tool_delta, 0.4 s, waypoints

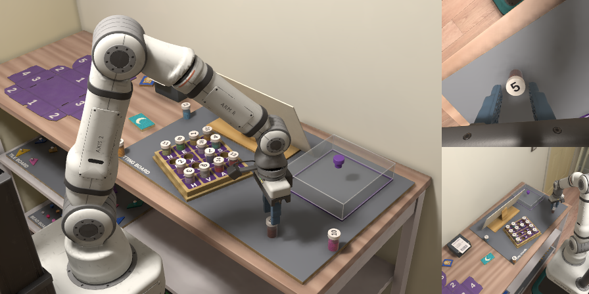R 71 912 999, 0 100 0, -30 0 95, 36. Base. Camera 996, -3 58 81, 100 5 0

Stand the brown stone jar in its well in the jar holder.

R498500520500500500500 B500500500
